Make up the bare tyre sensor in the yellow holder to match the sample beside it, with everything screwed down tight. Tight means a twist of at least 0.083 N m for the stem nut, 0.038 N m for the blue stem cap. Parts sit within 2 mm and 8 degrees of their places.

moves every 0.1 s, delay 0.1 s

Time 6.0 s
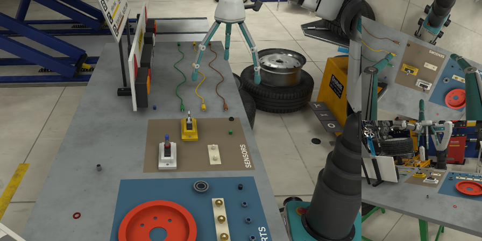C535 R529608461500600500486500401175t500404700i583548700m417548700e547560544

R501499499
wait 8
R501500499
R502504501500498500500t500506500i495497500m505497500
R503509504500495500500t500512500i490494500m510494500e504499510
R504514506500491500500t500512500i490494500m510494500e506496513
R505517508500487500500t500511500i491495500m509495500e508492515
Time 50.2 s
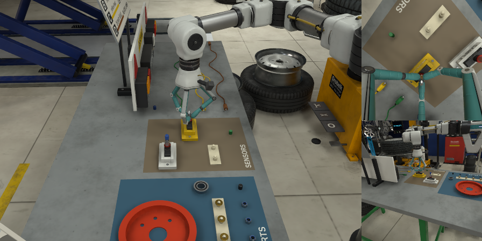C535 R504660472500600500403500475008t500489667i509505667m491505667e581581517

R501499499500544500500
R501499499500560500500e500498500
R501499498500564500500
R501499498501564500500
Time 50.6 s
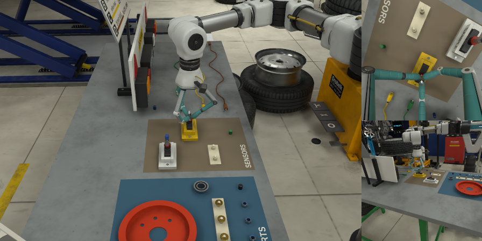C535 R504660472500600500401500516008t500489667i509505667m491506667e581581517

R501499499500565500500
R501499499500565500500
R501499499500565500500
R501499499500564500500
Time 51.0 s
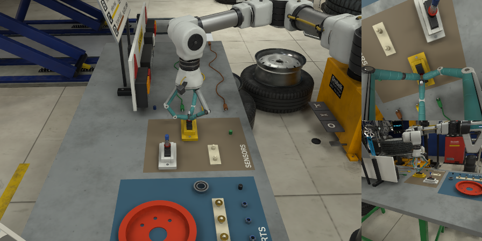C535 R504660472500600500442500581008t500490667i509505667m491506667e581581517

R500499499500564500500
R500499499500565500500e500499500
R501499499501565500500
R501499499501565500500
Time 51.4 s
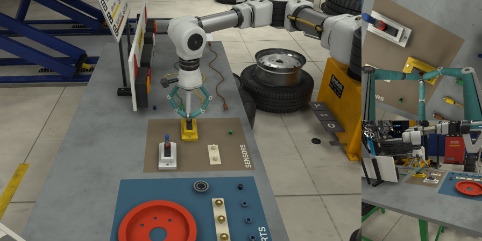C535 R504660472500600499517501599008t500490667i509505667m491506667e581582517

R501499499500565500500
R501499499500565500500
R501499499500565500500i495498497m503496499
R501499499501565500500e501497501
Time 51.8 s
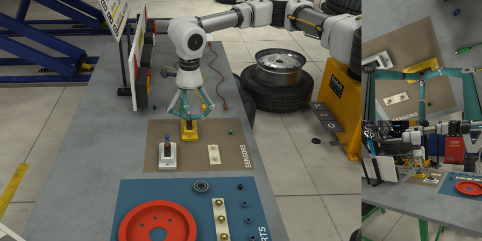C535 R504660472500600500582500557008t500490667i509505667m491506667e581582517

R501499499501565500500
R501499499500565500500
R501499499500565500500
R501499500500565500500
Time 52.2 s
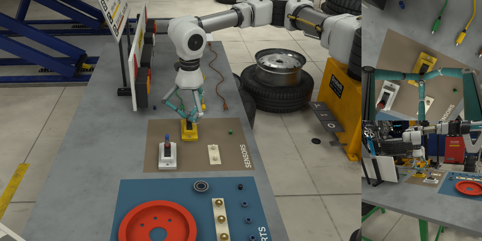C535 R504661472500600500598500482008t500489667i509505667m491505667e581581517

R501499500500564500500
R502499499500564500500
R502499499500565500500
R502499499500565500500
